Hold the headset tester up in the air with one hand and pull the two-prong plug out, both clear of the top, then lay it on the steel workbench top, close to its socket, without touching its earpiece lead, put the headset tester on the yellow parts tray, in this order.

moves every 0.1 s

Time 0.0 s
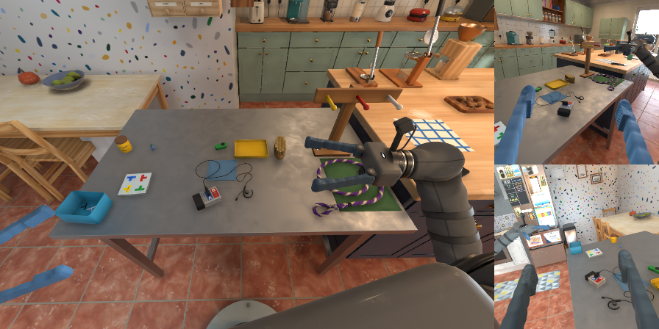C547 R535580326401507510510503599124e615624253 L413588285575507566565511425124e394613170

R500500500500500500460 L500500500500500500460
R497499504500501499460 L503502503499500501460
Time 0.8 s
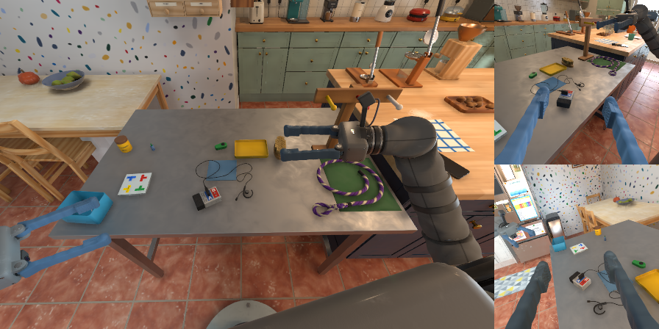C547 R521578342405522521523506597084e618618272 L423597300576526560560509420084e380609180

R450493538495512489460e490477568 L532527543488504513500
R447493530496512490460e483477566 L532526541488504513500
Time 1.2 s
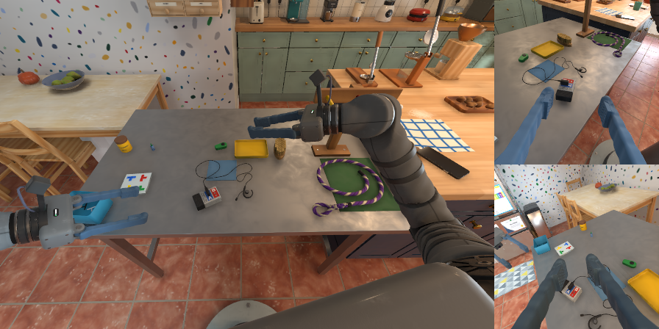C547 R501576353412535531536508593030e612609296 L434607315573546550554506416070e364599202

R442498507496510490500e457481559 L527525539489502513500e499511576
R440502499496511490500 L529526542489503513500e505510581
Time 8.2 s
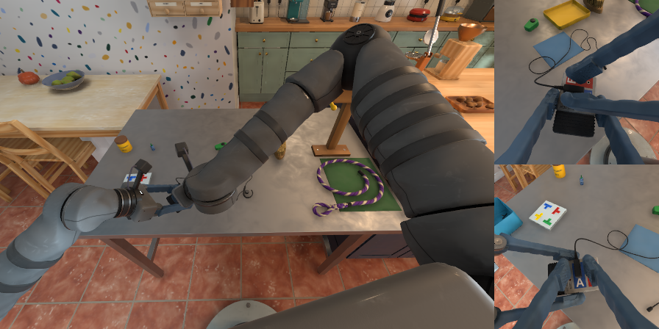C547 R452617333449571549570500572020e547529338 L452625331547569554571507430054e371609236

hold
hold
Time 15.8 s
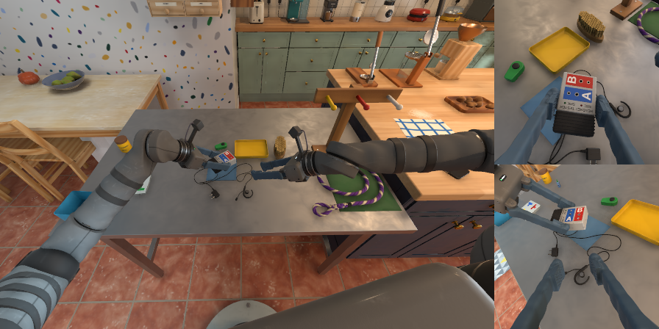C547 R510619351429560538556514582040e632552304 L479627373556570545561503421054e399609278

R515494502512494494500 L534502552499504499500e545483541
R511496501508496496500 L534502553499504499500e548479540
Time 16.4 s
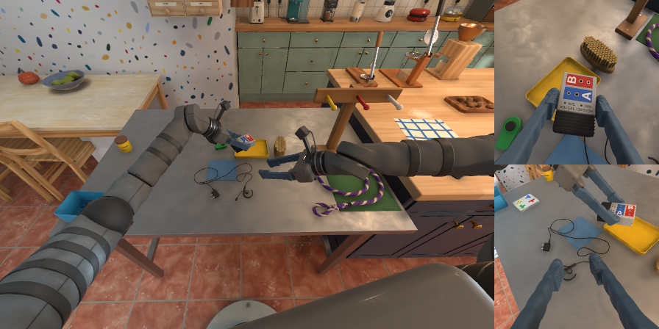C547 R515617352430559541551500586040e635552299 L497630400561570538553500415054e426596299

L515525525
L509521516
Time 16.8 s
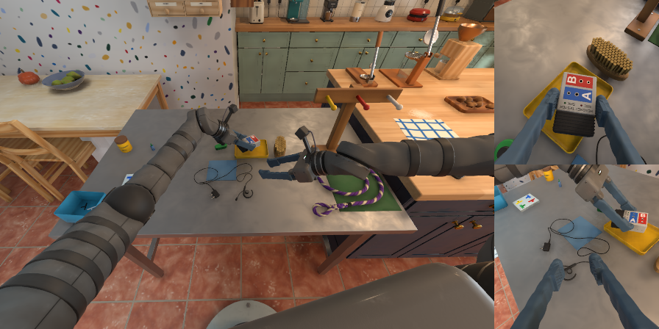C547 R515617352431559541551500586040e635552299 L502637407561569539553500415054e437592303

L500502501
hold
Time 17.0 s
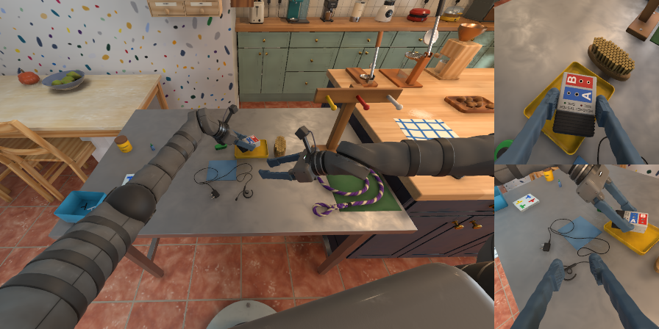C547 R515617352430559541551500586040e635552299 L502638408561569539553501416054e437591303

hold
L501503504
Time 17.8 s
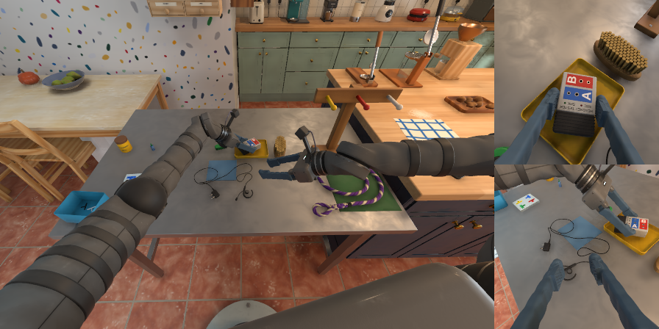C547 R515617352430559541551500586040e635552299 L503644411560569539555500416054e444587304

L499506500500499500510
hold
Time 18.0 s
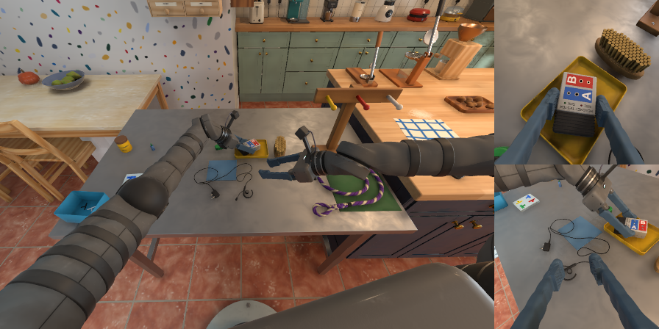C547 R515617352430559541551500586040e635552299 L503646411560569539555500417054e445587304

L499501499
hold
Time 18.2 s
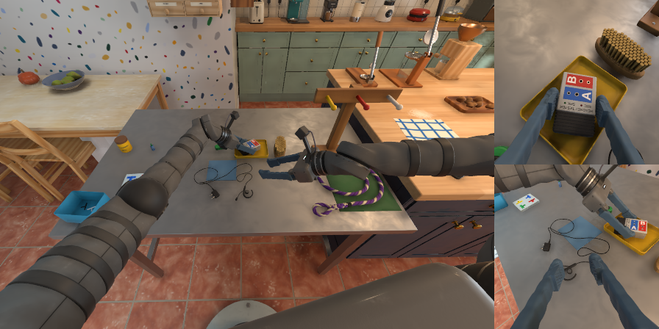C547 R515617352430559541551500586040e635552299 L502646411560569540555500417063e445588304

hold
hold
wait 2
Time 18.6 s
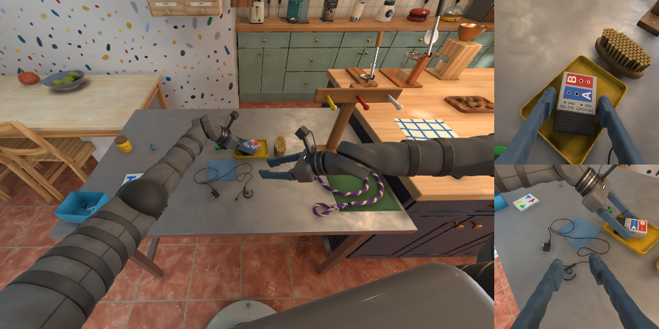C547 R515617352430559541551500586040e635552299 L502646411560569540555500417064e444588304

L495494498
L490486495500500500521
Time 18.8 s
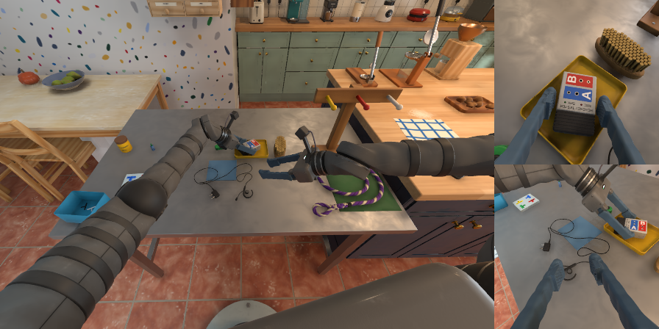C547 R515617352430559541551500586040e635552299 L502645410560569540556500417064e443589304

L484475490
L481467487e462514491
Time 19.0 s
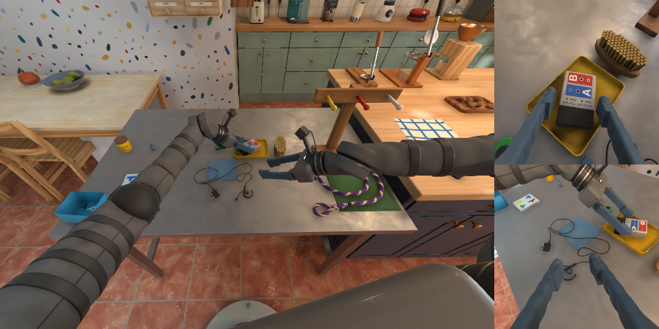C547 R515617352430559541551500586040e635552299 L499642409560570540556500417066e437592303

L478457485e460508492
L477451484500501500500e461501494
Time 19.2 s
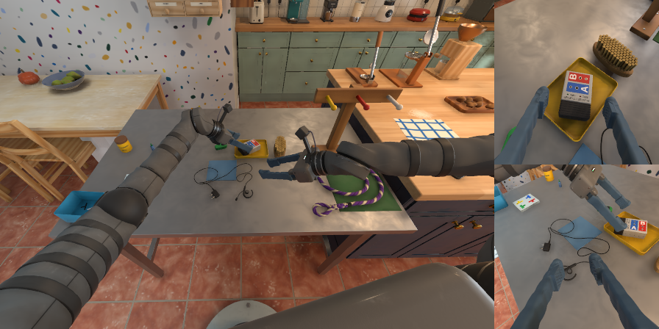C547 R515617352430559541551500586040e635552299 L495634406559570540556500417085e430594301

L478450484
L480453486
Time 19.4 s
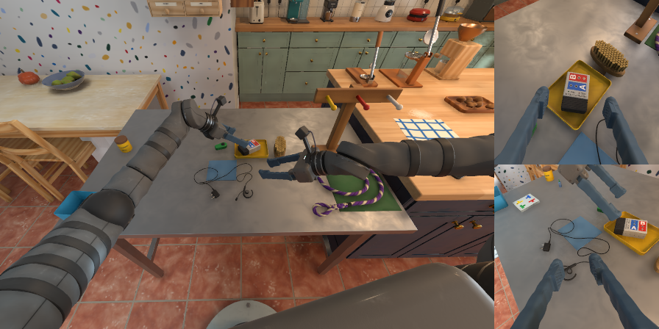C547 R515617352430559541551500586040e635552299 L491625403559570541556501417085e423593300

L484463489
L489474493
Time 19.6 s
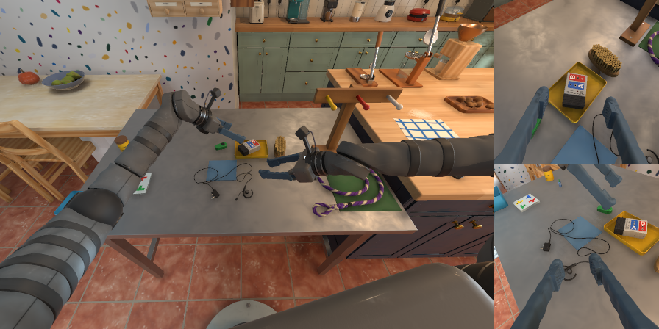C547 R515617352430559541551500586040e635552299 L488618401559570540556501417085e418591300

L494486496
hold
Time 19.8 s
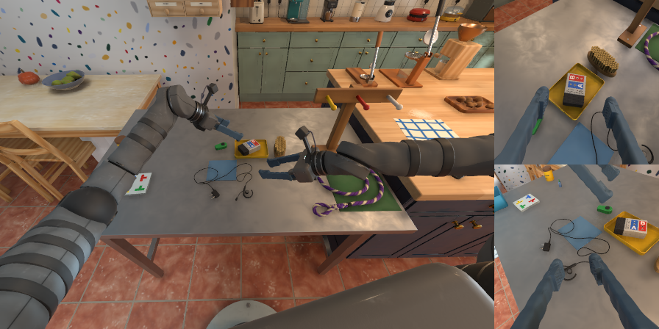C547 R515617352430559541551500586040e635552299 L487615400560570540555500417085e416590300

hold
hold
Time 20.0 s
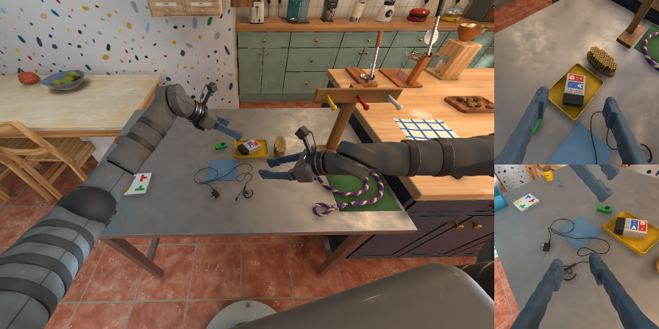C547 R515617352430559541551500586040e635552299 L486614400560570540555500417085e416590300

hold
hold
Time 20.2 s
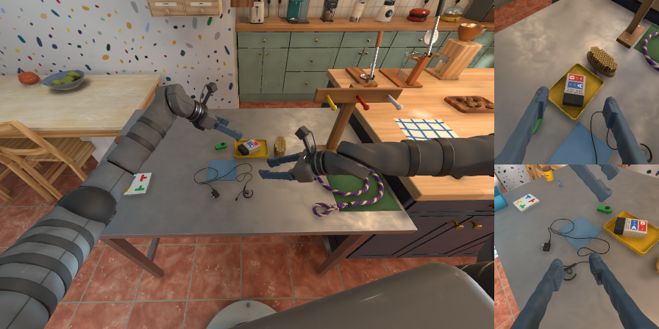C547 R515617352430559541551500586040e635552299 L486614400560570540555500417085e416590300

hold
hold
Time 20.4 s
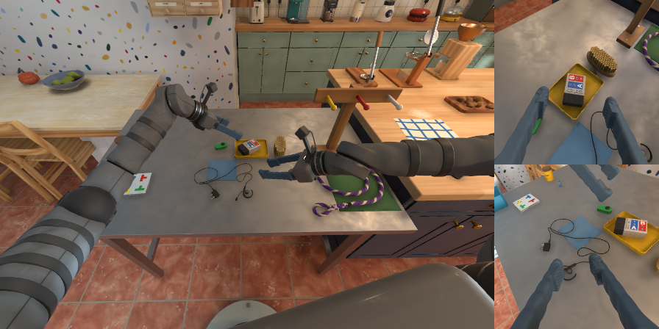C547 R515617352430559541551500586040e635552299 L486614400560570540555500417085e416590300

hold
hold
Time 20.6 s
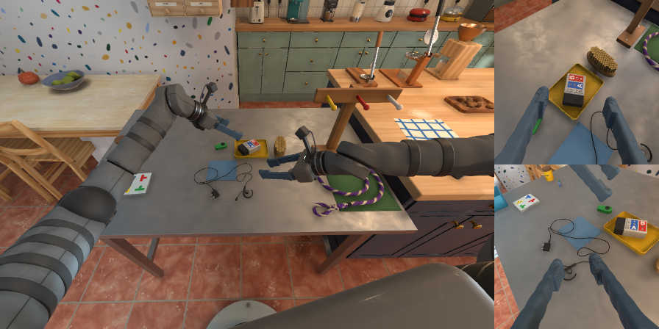C547 R515617352430559541551500586040e635552299 L486614400560570540555500417085e416590300

done
